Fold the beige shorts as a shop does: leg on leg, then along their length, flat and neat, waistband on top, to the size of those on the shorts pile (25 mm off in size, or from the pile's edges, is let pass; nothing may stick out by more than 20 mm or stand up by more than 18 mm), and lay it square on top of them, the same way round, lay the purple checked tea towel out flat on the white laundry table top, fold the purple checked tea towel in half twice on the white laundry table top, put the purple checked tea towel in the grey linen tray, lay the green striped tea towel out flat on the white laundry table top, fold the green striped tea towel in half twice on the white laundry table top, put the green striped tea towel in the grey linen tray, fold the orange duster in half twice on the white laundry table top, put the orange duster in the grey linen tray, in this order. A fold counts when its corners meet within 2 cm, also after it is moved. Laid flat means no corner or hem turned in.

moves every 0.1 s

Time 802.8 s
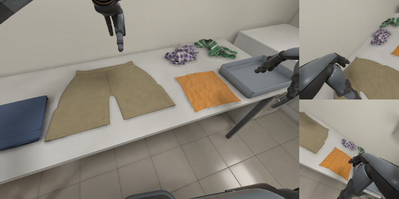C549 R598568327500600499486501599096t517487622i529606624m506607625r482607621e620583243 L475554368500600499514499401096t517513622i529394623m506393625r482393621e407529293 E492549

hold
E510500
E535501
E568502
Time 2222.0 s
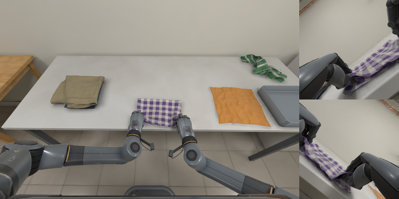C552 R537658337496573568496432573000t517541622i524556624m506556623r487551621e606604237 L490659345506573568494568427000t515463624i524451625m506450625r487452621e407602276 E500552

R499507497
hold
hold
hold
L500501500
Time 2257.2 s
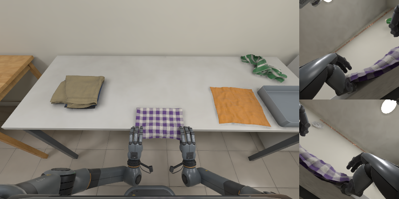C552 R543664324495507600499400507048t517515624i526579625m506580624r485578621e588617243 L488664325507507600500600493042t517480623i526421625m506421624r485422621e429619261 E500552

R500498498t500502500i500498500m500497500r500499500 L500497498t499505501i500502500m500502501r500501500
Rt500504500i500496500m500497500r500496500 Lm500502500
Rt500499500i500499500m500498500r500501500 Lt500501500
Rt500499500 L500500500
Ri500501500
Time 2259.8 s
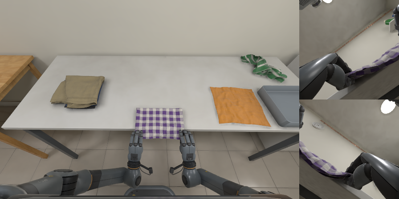C552 R543667323494507600499400507003t517534624i524553626m506554626r487551621e587617244 L488666324508507599499600493002t517466624i524448625m506446625r487450621e431620260 E500552

Rt500503499m500493499 Lt500498499m500506499
Rt501511497i499493498m500496498 Lt500491497i500506498m500503498r500501500
R500501500t502518494i499489496m500495496r500499500 Lt501483495i499510496m500504497
Rt502524492i499486495m500494496 Lt502476492i499513494m500506496
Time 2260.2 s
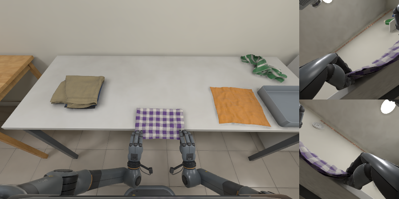C552 R543667323494507600499400507002t517534625i524552625m506552626r487548621e587618244 L488666324508507599499600493001t517466624i524449625m506449625r487452621e431620260 E500552

Rm500493496 Li499514495
hold
hold
hold
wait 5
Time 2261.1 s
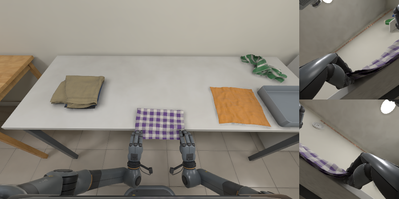C552 R543667323494507600499400507001t517535624i524552625m506553625r487548621e586618244 L488666324508507599499600493000t516464624i524448625m506448625r487452621e431620260 E500552

R500493500498501500500 L500494499498500500500
R500486500496501500500 L499486499495500500500
R500480500493500500500 L499479500493500500500
R500476501491500499500 L500475501491500500500
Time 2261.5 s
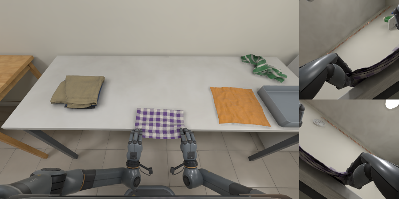C552 R543660323495515599499401515001t517535624i524552625m506553625r487548621e593614240 L488660324508515598499599485000t516464624i524448625m506448625r487452621e422618261 E500552

R500475505489500499500 L500475506489500500500
R501476511489500499500 L499476511489500501500
R501478515489500500500 L499477516489500501500
R501479518489500500500 L499480519489500501500
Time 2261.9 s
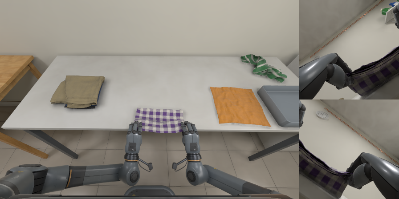C552 R543651328495532595499405532001t517535624i524552625m506552625r487548621e604606237 L488650329508533594497594467000t516464624i524448625m506448625r487452621e410612262 E500552

R500480520488499499500 L499480520489500500500e483485509
R500480520488499499500 L500480520488500500500
R500480519489500499500 L500481519488500501500
R500480518489500499500e508492497 L500481518489500501500
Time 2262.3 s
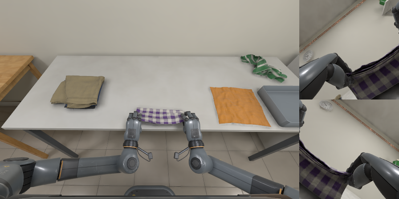C552 R543644336495547588497412547001t517535624i524552625m506552625r487548621e610600237 L487643336507548588496588452000t516464624i524448625m506448625r487452621e403606265 E500552

R500480517488500499500e506493498 L499480518489500501500
R500480517488500500500 L499480518488500501500
R500480518489500500500 L500480519488500501500t503478492
R500481519489500499500 L500481519489500500500
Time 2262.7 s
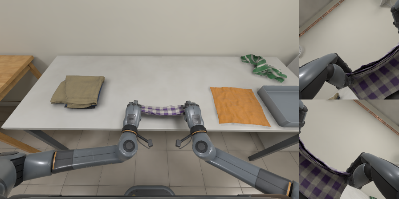C552 R543635345495564577497423564001t516535624i524552625m506552625r487548621e612597238 L488634345507564576495576436000t516464624i524448625m506448625r487452621e399601268 E500552

R500480519488501499500 L500481519489499500500e496490511
R500481519488501499500 L500482519488499501500
R500483519489500499500 L500483519488500501500
R501484519489500499500 L500483520488500501500
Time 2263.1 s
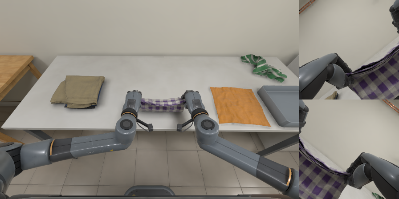C552 R544627353496577564496436577001t516535624i524551625m506552625r487548621e613596243 L488627353506577563494563423000t516464624i524448625m506448625r487452621e398597273 E500552

R501486519488500499500 L500485520488500501500
R500487519488500499500 L500487519488500501500
R500488520488501499500 L499489520488500501500e504487518
R500490520488501499500 L500489520488500501500e505486519
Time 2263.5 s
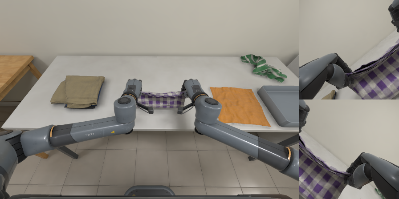C552 R544622361498587549495451587001t516535624i524551625m506552625r487548621e614591255 L488622361504588548493548413000t516464624i524448625m506448625r487452621e400593280 E500552

R500490520488500499500 L500489520489499501500e506487519
R500490520488500500500 L500490520489499500500
R501490520488500500500 L500491521488500500500
R501491520488500499500 L500491520488500501500
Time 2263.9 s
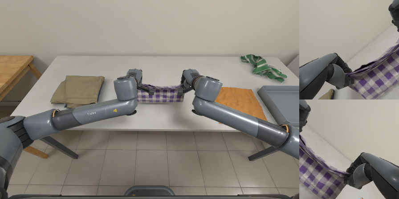C552 R544619369498595532494468594000t516535624i524551625m506552625r487548621e613585267 L488618370503595532493532405000t516464624i524448625m506448625r487452621e403587288 E500552

R500492520488501499500 L499492520488500501500
R500493520488501499500e491485528 L500493520488500501500
R500495520488500499500 L500495520488500501500
R500496520488500500500 L500497520488500501500
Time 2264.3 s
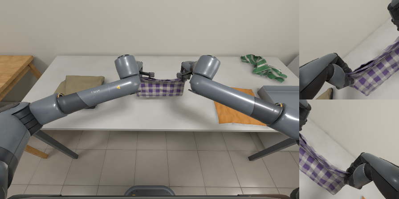C552 R544616378500599514494486599000t516535624i524551625m506552625r487548621e610579279 L488616378502599514492514401000t516464624i524448625m506448625r487452621e408582296 E500552

R500499519488500500500 L500499519488500501500
R500502518489500499500 L500502517489499501500
R500505516490500499500 L500505515490500500500e515490513
R500507513491500500500 L500507513491500500500
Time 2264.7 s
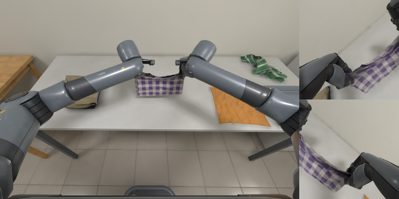C552 R544618385500600497494503600000t516535625i524551625m506552625r487548621e603576289 L488617385500600497492497400000t516464624i524448625m506448625r487452621e415577302 E500552

R500506509493500500500 L499506510493500500500
R500504506496500500500 L500505506496500500500
R500501503498500500500 L500501503498500501500
hold
